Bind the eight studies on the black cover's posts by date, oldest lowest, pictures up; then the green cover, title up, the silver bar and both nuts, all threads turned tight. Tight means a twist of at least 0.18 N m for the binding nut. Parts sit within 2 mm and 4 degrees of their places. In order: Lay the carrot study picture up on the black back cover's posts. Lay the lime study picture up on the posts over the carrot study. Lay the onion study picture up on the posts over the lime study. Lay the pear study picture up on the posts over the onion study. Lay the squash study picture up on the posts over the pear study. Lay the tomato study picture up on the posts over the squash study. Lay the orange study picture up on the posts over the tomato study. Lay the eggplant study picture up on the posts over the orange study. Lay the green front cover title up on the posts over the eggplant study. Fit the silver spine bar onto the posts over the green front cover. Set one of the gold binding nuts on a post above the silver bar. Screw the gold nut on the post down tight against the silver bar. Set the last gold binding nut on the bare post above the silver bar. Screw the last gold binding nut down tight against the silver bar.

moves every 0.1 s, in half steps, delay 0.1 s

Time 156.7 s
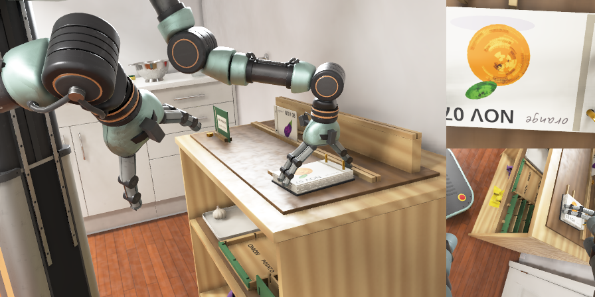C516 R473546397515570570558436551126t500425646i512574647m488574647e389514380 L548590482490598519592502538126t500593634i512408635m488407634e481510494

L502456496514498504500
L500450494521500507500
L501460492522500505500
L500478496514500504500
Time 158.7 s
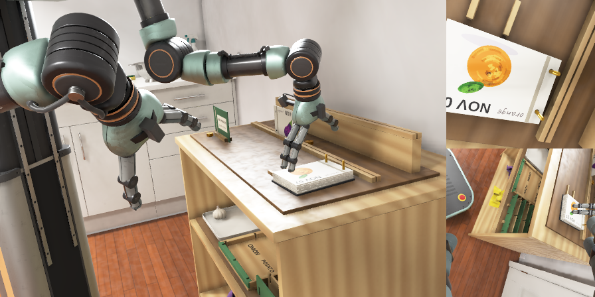C516 R472546397515570570558436551126t500425646i512574647m488574647e389514380 L547573492522592532563461567126t500593633i512408635m488407634e460516501

L494480545494462441500
L496484550492462442500
L496486555487462443500
L495492559485466444500
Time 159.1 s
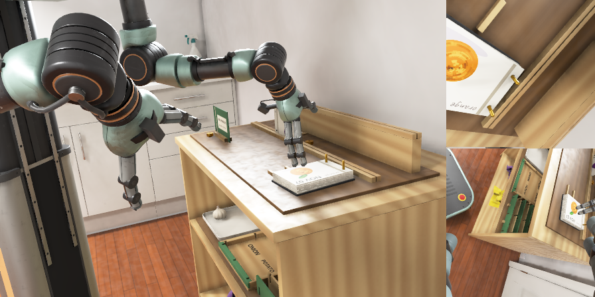C516 R473546397515570570558436551126t500425646i512574647m488574647e389514380 L547569502549579537521448583126t500593633i512408635m488407634e445515511

L494500565483468443500
L490510576480470444500
L487516581478474445500
L484518589477482451500
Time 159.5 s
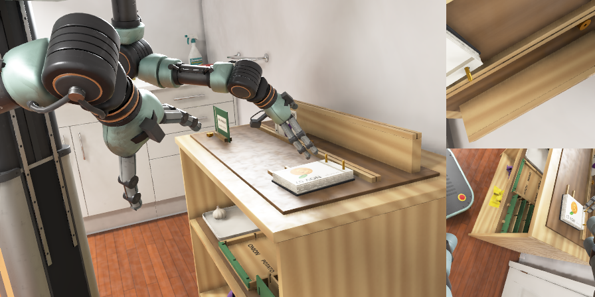C516 R473546397515570570558436551126t500425646i512574647m488574647e389514380 L546570516567563540488456589126t500593633i512408635m488407634e436511523

L481520601478488458500
L481518611480492465500
L481516622480496470500
L483512627480498474500
